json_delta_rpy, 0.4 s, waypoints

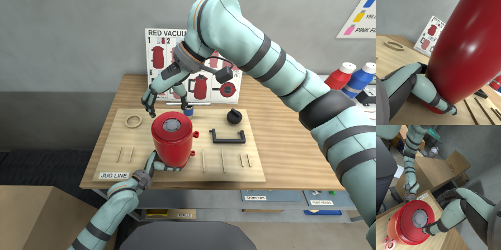R 387 48 1123, -1 1 -100, -23 97 1, 62, tips 13 2 105, 20 76 106, 5 77 105. L 379 46 890, 29 -93 -24, -95 -30 0, 81, tips 12 7 104, 18 -92 102, 3 -86 106. Base. Head 0 48. Camera 108 1 1419, 61 0 -79, 0 -100 0

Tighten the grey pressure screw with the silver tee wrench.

{"right": {"position": {"x": 27.8, "y": -7.0, "z": 9.8}, "rotation": {"roll": -0.1, "pitch": 0.2, "yaw": -14.0}, "thumb": {"thumb_x": 0.1, "thumb_y": -0.1, "thumb_z": 0.0}, "index": {"index_x": 0.0, "index_y": 0.2, "index_z": 0.0}, "middle": {"middle_x": -0.1, "middle_y": 0.1, "middle_z": -0.1}}, "left": {"position": {"x": -0.1, "y": 0.1, "z": 0.0}, "rotation": {"roll": 0.1, "pitch": 0.2, "yaw": 0.0}, "grip": 0.85, "thumb": {"thumb_x": 1.5, "thumb_y": -23.9, "thumb_z": 2.9}, "index": {"index_x": 0.5, "index_y": 9.1, "index_z": 3.1}, "middle": {"middle_x": -0.2, "middle_y": 19.9, "middle_z": -0.5}}, "base": {"forward": 0.1, "left": 0.0, "turn_left": 0.0}}
